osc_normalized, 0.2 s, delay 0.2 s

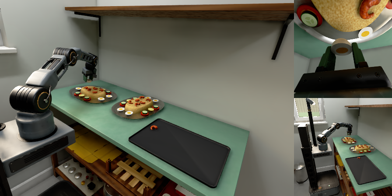R 604 354 98, 2 34 -94, -100 8 0, 42. Base. Camera -202 -759 495, 78 50 -38, 57 -82 8

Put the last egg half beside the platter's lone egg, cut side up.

[0.003, 0.035, -0.047, 0.006, -0.009, 0.007, 0.13, 0.000, 0.000, 0.000]
